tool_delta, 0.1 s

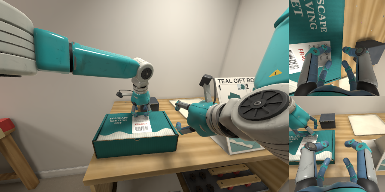R 136 173 271, -9 50 86, 72 62 -29, 56, tips 0 -35 123, 34 0 123, 0 35 123, -34 0 123. L -18 235 413, -2 95 32, -77 -22 60, 43, tips 0 28 123, 28 0 123, 0 -28 123, -28 0 123. Base. Camera 337, 0 35 94, 100 0 0

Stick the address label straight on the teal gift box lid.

R500500501500500500501t500501500i500500500m500500500r500500500 L501497504500500500501t500500500i501500501m500500500r500500500 B500500500
